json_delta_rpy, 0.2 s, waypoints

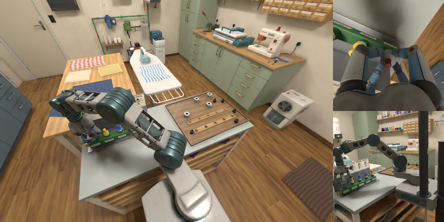R 539 380 98, 0 1 -100, 35 94 1, 36, tips 0 -28 156, 27 0 157, 0 27 157, -28 0 157. Base. Head -23 46. Camera 15 133 704, 64 -27 -72, -39 -92 0

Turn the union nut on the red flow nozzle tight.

{"arm": {"position": {"x": -0.9, "y": -1.7, "z": 1.9}, "rotation": {"roll": 0.0, "pitch": 0.0, "yaw": -29.0}, "grip": 0.13, "thumb": {"thumb_x": 0.0, "thumb_y": 12.5, "thumb_z": -5.2}, "index": {"index_x": -22.2, "index_y": 0.0, "index_z": -10.6}, "middle": {"middle_x": 0.0, "middle_y": -20.0, "middle_z": -9.2}, "ring": {"ring_x": 23.3, "ring_y": 0.0, "ring_z": -10.8}}}
